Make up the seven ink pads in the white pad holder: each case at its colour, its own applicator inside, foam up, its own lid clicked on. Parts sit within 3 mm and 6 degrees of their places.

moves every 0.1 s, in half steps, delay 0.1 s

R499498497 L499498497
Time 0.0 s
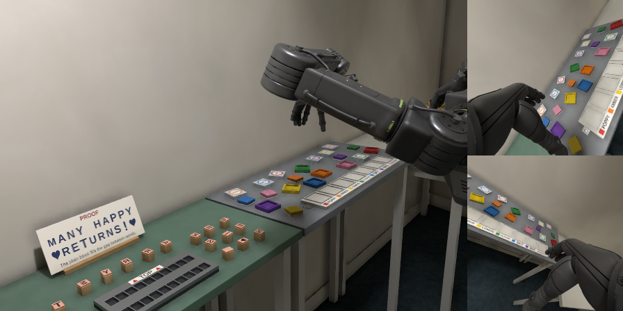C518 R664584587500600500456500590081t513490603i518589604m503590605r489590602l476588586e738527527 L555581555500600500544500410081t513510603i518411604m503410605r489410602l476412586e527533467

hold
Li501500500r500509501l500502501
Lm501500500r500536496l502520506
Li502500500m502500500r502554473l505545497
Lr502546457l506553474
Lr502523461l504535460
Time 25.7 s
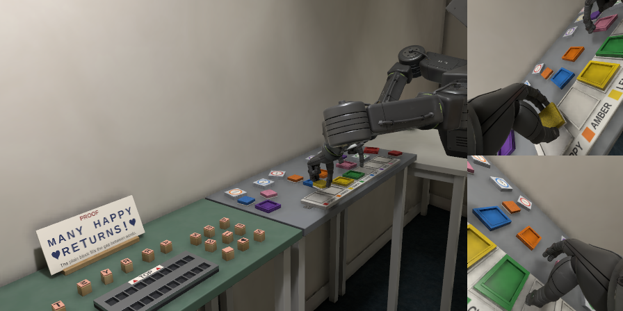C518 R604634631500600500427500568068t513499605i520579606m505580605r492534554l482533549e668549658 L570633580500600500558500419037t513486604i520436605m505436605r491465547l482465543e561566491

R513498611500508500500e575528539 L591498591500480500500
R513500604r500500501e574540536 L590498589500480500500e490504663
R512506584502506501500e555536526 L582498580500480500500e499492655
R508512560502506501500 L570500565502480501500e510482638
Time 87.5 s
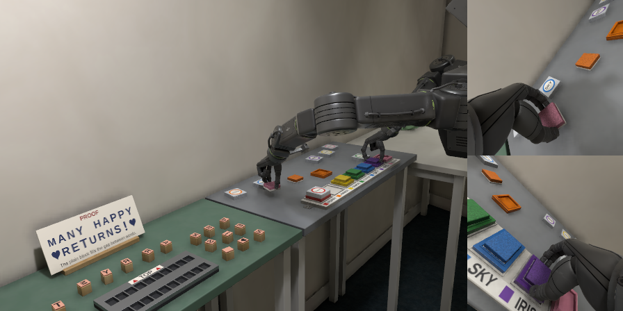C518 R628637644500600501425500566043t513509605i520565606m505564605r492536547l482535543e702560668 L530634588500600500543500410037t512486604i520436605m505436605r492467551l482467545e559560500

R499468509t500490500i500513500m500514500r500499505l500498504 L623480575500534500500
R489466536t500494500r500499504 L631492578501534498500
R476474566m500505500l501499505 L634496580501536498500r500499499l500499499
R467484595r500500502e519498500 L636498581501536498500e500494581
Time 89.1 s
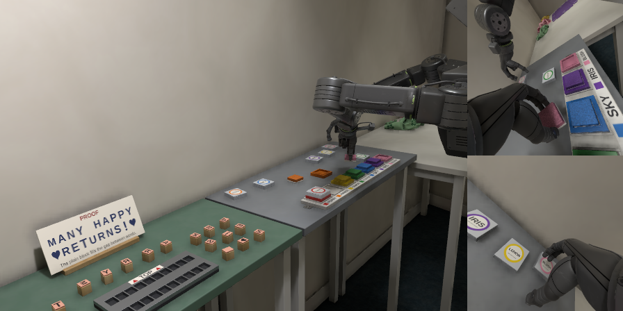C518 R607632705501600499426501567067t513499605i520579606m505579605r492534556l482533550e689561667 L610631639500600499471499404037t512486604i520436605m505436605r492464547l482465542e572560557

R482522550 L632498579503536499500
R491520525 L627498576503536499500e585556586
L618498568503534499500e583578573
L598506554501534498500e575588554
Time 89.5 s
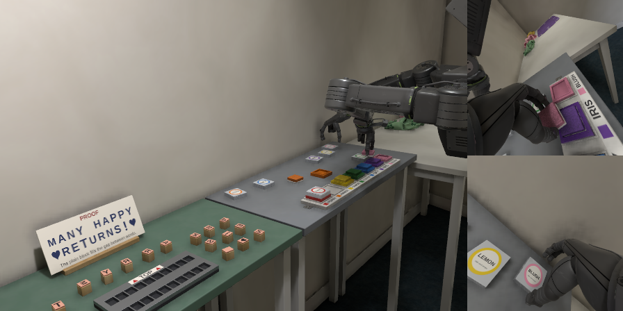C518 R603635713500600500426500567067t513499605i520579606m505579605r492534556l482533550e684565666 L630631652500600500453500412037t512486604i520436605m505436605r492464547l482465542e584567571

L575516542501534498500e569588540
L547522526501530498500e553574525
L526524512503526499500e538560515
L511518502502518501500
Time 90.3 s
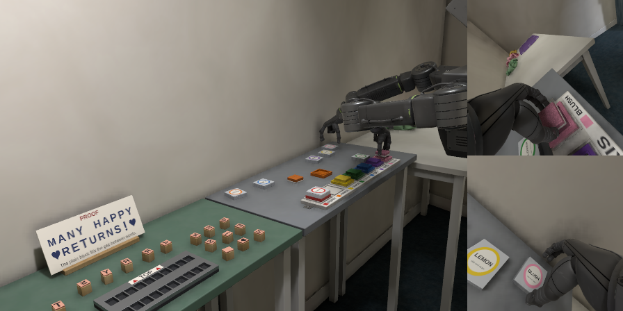C518 R603636713500600500426500567067t513499605i520579606m505579605r492534556l482533550e684565666 L643635659500600500433500426037t512486604i520436605m505436605r492464547l482465542e594581576

hold
hold
Lt503481496m499509498
R500496493 L498498496
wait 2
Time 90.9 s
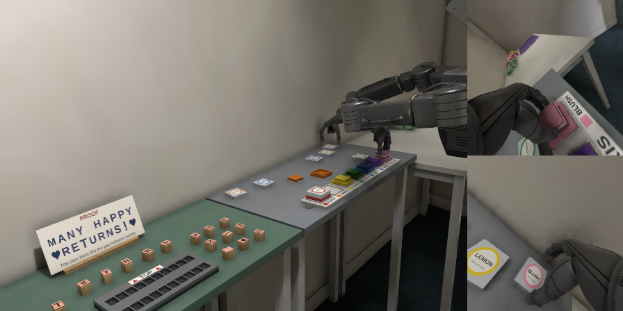C518 R603636713500600500426500567067t513499605i520579606m505579605r492534556l482533550e684565666 L642635659500600500433500426037t514486605i520436605m505436605r492464547l482465542e594581576

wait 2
R502506497500502500500 L499502494500502500500t500481496i500509499m500508498
R499518497 L500504493
R499530497 L500510493
R499538497t500502500i500498500m500497500 L499512494500502500500
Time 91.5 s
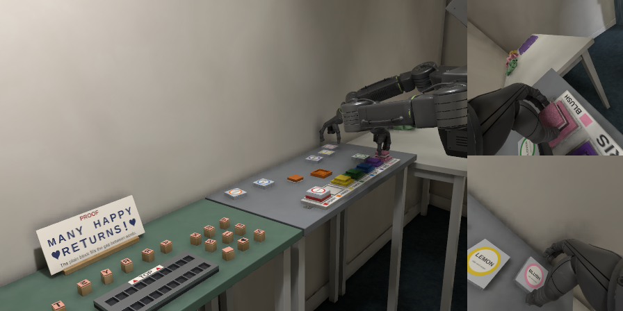C518 R603637713500600500426500567067t513499605i520579606m505579605r492534556l482533550e683566665 L642635659500600500433500426037t513486604i520436605m505436605r492464547l482465542e594581576

R501534496t500504500i500496500m500495500 L499514497
R502526497 L499512497
R501514496t499504500i500496500m500495500 L501508496
Rt499504500i500496500m500495500 L501504496
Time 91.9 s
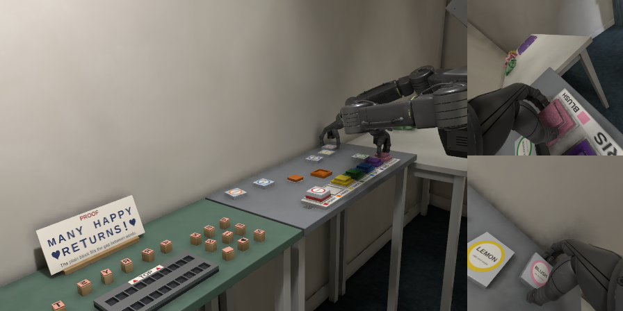C518 R603643713500600500426500568059t513503605i520575606m505575605r492534556l482533550e682569665 L642638659500600500432500426037t513486604i521436606m505436605r492464547l482465542e594583576

Ri500496500m500495500
Rt500503500i500496500m500495500
Rt500499500i500496500m500499500
Ri500496500
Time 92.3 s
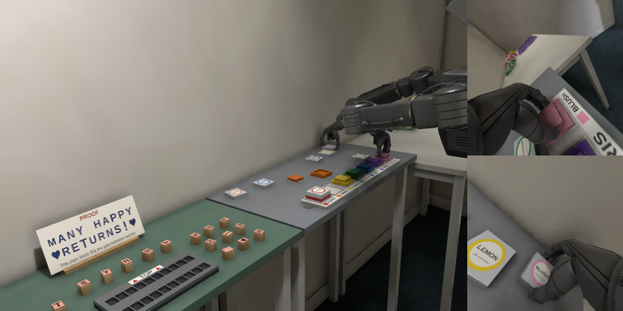C518 R603643713500600500426500568053t512505605i520571606m505570606r492534556l482533550e681570665 L642638659500600500432500427037t513486604i521436606m505436605r492464547l482465542e594583576

Rt500501500i499500500m500499500
Rt501510500i499498500m500495499r500500499l500500499
Rt501518499i499495499m500492498r500500497l500500498
Rt502526497i499489499m500488497 Lt501487498i499506499m500506499
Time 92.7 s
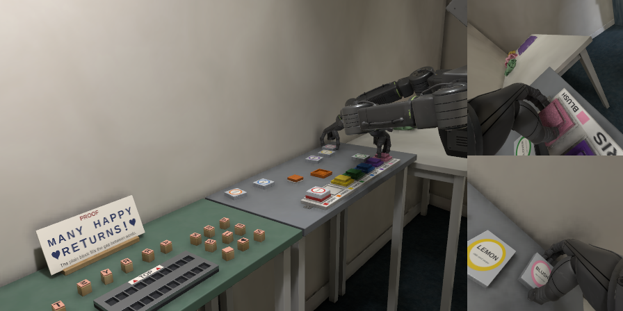C518 R603643713500600500426500568051t513506605i520570606m505569605r492534555l482533549e681570665 L642638659500600500432500427037t513486604i521436606m505436605r492464547l482465542e594583576

Rt503538491i499481497m499481495l500500498 Lt500496500i500502500m500502500
Rt503543487i499478496m499479493r500500498l501500498 L499500497t500501500i500499500m500499500
Rt503544485i498476495m499476492r500500498 Lt500501500i500498500m500498500
Rr500500498l501500498 L501498496t500501500i500498500m500497500
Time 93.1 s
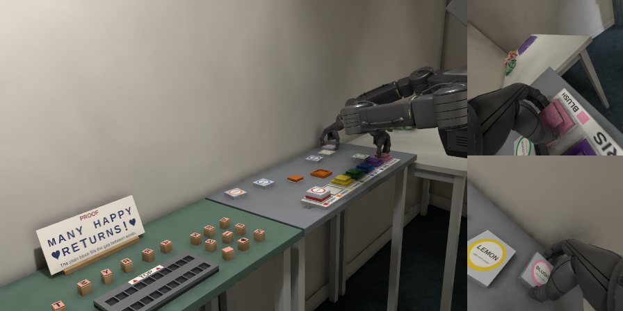C518 R603643713500600500426500568048t512508605i520569605m505569605r492534552l483533547e681570665 L642638659500600500432500427040t513488605i520435606m505435605r492464547l482465542e594583576

Rt504544485r500500498l500500498 Lt500502500i500497500m500497500
Rr500500498 L501492496t500505500i500495500m500494501r500500501l500500501
L498478496m500496501r500501503l500501503
Rr500501498l500501498 L493466493500498500500t500503500r500502506l501502505
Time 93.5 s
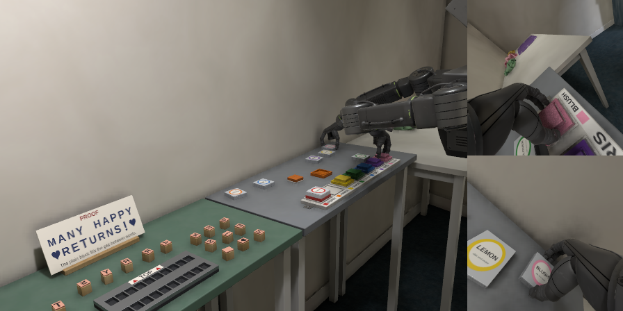C518 R603643713500600500426500568048t512508605i519569605m505569605r492534550l482533545e682570665 L642637659500600500432500427049t513491605i520430606m505430605r492465548l481465543e594582576

L474466485500488500500l501503504
R502496497 L453474477500476500500t500503500i500497500m500497500r500500503l501501504
R502484494 L438484471500466500500t500508500i500491500m500491500r500499503l500501503
R504468491r499501499l500501500 L429492466500458500500t500508500r500500502l500500502
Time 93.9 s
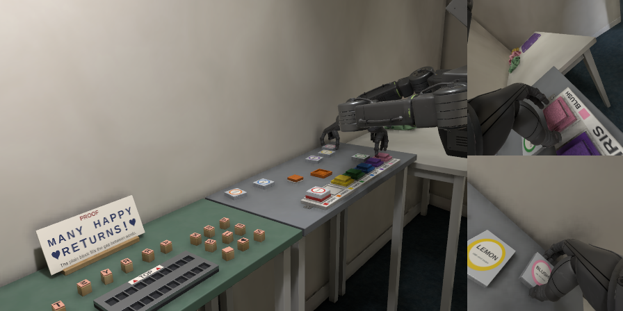C518 R603643713500600500426500568048t512508605i519569605m505569605r492535548l482534543e682569665 L635633656500600500442500419060t513497605i520424606m505424606r492466554l482467549e588579573

R514450478 L426494466500452500500
R528440461 L428496465500450500500r500500501l500500501
R547442435e567438515 L428498465500450500500r500500501
R563452410e591450514 L428498465500450500500
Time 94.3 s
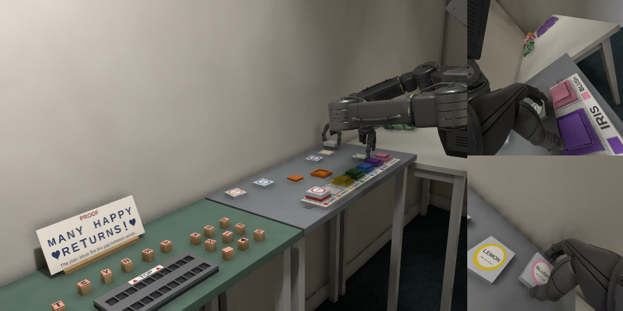C518 R606635709500600500426500568048t512508605i519569605m505569605r491535548l482535543e689563667 L625632651500600500462500408067t513501605i520421606m505421606r492466555l482467550e580577565

R576468390e608470510 L425498465500450500500
R584482378 L425498465500450500500
R589492374 L425500465500450500500
R588496371 L426500466500450500500
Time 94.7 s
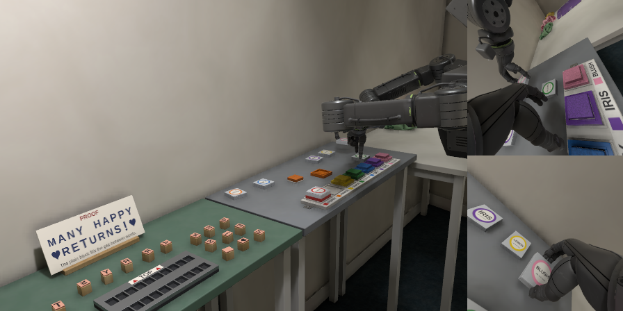C518 R618632692500600501426499568048t512508605i519569605m505569605r491535548l482535543e706559668 L614632646500600500488500401068t513501605i520421606m505421606r492466555l482467550e574576558

R590498370 L425500465500450500500
R590498370e584508488 L426498466500450500500
R586498375498498499500t503544485r500501499e578506486 L426498466500450500500
R580498385 L426498466500450500500
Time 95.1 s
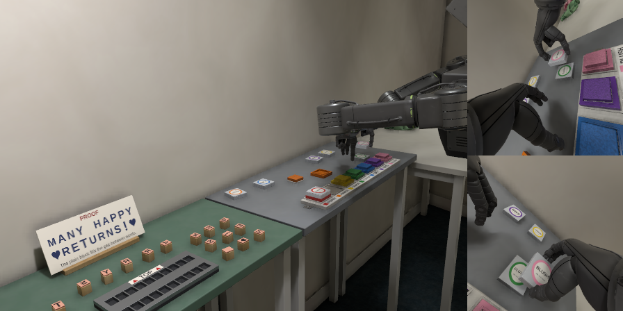C518 R632631673500600501426499568048t512508605i519569605m505569605r491535547l482535543e720561667 L602632641500600500515500401068t513501605i520421606m505421606r492466555l482467550e569577552

R569500402 L425498465500450500500
R554506421 L425498465500450500500
R537514447 L426498466500450500500
R521518468 L425500468501450503500
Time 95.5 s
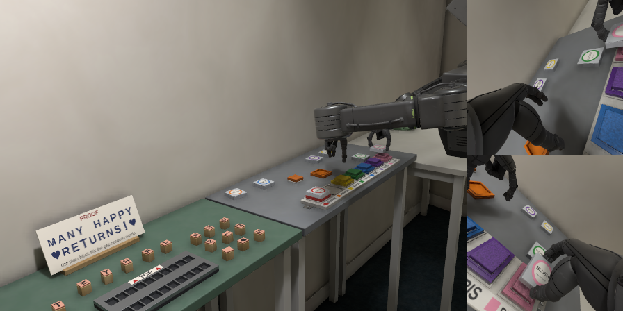C518 R641632660500600501426499567048t511508605i519569605m505569605r491536547l482535543e728563665 L590632636501600500541500409068t513501605i520421606m505421606r492466555l482467550e567578547

R510514485 L425504468501450503500
L430510469499450502500
L445520474500454500500e498498496
L463524480500460500500e502490508
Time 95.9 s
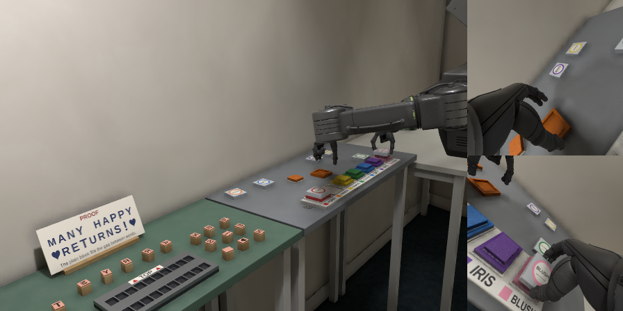C518 R643634659500600500426500567048t511508605i519569605m505569605r491536547l482535543e728564665 L580634632500600500563500423068t513501605i520421606m505421606r492466555l482467550e565579543

L479518489
hold
L496504495500494500500
hold
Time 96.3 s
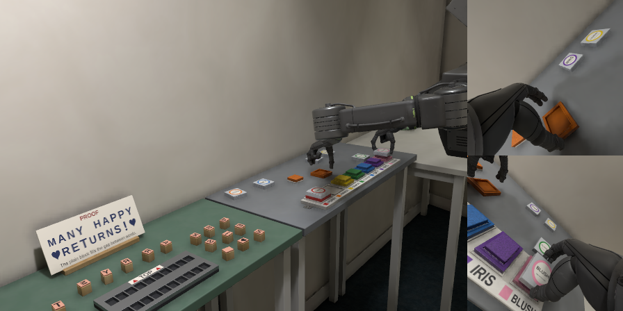C518 R643634659500600500426500567048t511508605i519569605m505569605r491536547l482535543e728563665 L577636631500600500572500430068t513501605i520421606m505421606r492466555l482467550e566578544

hold
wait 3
R498500499
hold
hold
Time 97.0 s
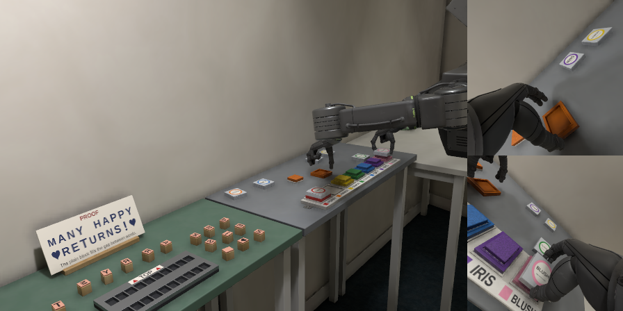C518 R642634659500600500426500567048t511508605i519569605m505569605r491536547l482535543e728563665 L577636631500600500572500431068t513501605i520421606m505421606r492466555l482467550e566578544

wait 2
R498502499500498500500 L501506498
R497504501 L500516500
R497512498 L500530500
R498518499 L500536500t500498500i499502500m500502500
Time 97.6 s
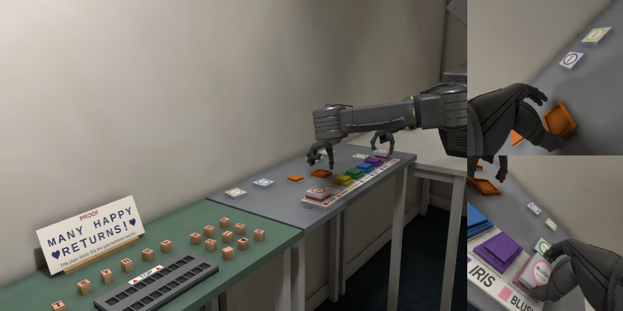C518 R642635659500600500425500566048t511508605i519569605m505569605r491536547l482535543e727564665 L577638631500600500572500431068t513501605i520421606m505421606r492466555l482467550e566579545

R499524497 L501534498t500496500i499504500m500504500
R502526497500502500500 L501526498
R501526496 Lt500496500i500504500m500504500
R502528497500504500500 Lt500496500i500504500m500505500
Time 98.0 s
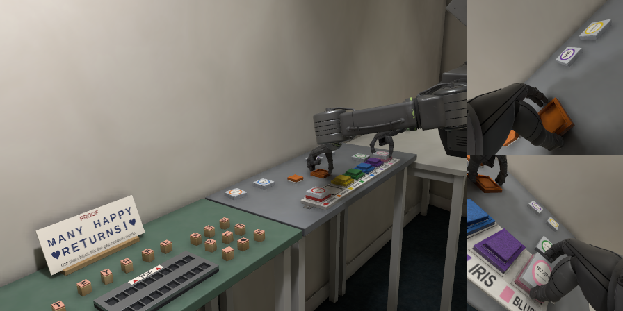C518 R642638659500600500425500567048t511508604i519569605m505569605r491536547l482535543e726565665 L577643631500600500572500431061t513497605i520424606m505424606r492466555l482467550e567582545

R502528497 Lt500496500
L498502499t500496500i500504500m500505500
Lt500501500i500499500m500500499
Lt500484499i500507500m500508498r500500499l500500499
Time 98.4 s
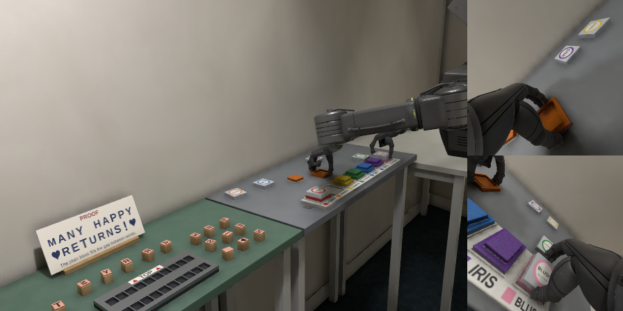C518 R642638659499600501426499568048t509507604i519568605m505568604r491536547l482535543e725565666 L577643631500600500572500431055t513495605i520427606m505427606r492466555l482467550e567582545

Lt502466494i499515499m500516496r500500497l501500498
R504522498t507545485m500478494 Lt503454486i499523496m500522494
Lt504456487l501499498
Lt504456486i498524496m499524494r500500498l501500498
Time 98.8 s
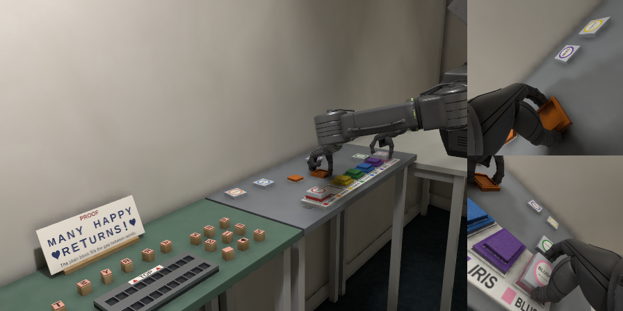C518 R642639659499600501426499568048t510507604i519568605m505568604r491536547l482535543e725565666 L577643631500600500572500431052t513492605i520428605m506428605r492466553l483467548e567582545

L501500503r500500498
L499500504t504456485r500500498l500500498
Lr500500498l500500498
hold
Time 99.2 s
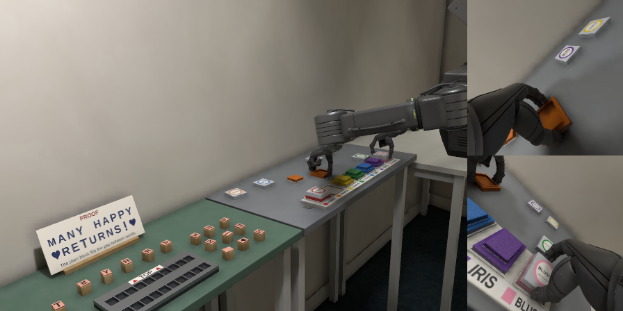C518 R642639659499600501426499568048t510507604i519568605m505568604r491536547l482535543e725565666 L577643631500600500572500431051t513492605i519428605m505428605r492466550l483467546e567582545

Lr500500498l500500498
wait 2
R504508498t503524497i500489499m500488498 L500486500t503462489i499520497m500520495r499499499l500499499
R504498498t500499500i500499500m500499500 L499472497t502467492i499517498m500517496
R504496498i500501500m500501500 L499452483t502471494i499515498m500516497e485468486
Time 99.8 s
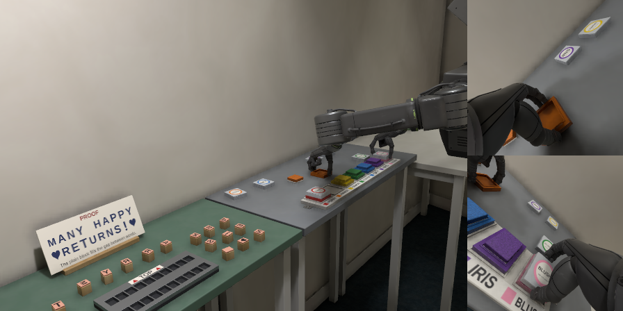C518 R642639659499600501426499568049t510506604i519568605m505568604r491536547l482535543e726565666 L577643631500600500572500431052t513493605i520428605m505428605r492466548l482467544e567581545

Rt500499500i500502500m500501500 L499440461t502474496i499514499m499514498r500499499l500499499e476448470
R503496495t500499500i500502500m500502500 L500436431t502475496i499512499m499513498e468422453
Rt500499500i500503500m500502500 L498446403500498500500t502477497r500499499e466420435
R501496496t501493499i500508500m500509500r500499503l500500501 L498462386t501477497i500511499m500512498e468424422
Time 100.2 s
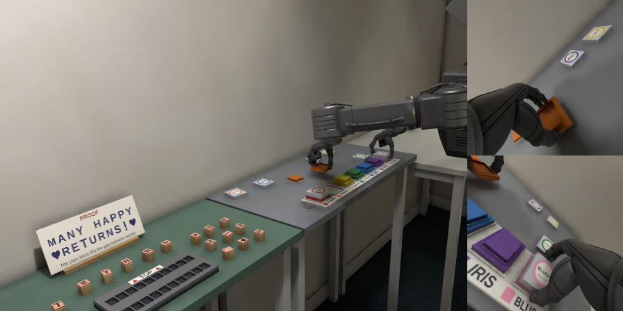C518 R642638659500600500426500568054t510503604i519570605m505571604r491536547l482535543e726565665 L577634626500600501572500431052t513493605i519428605m505429605r492465547l482465543e562572539

R499492497t502494500i500508500m500510501l501498503 L496480378t501478497m500511498e471440412
R498480499t502497500i500505500m500508501r500498506l501498505e497496501 L496492374498498499500t500479497i500510499e477458404
R496466502t502501501m500502501r500500504l500499502e503488499 L496498371498496499500e483476394
R480460516m500498500r500500503l500500501 L498504372t500479498e488490390
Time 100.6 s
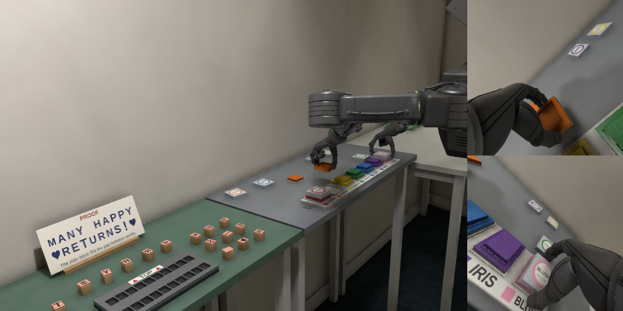C518 R642637659500600500426500568068t512498604i520578605m505580605r491534551l482533547e727565665 L576631607500600501573501431053t513494604i520429605m505429605r492464547l482465542e558564524

R461462530500498500500m500498500r500500502l500500501 L498512375
R446474543 L498526394
R438486551 L499538418498498499500
R436502554502498501500r500500501l500500501 L499542450
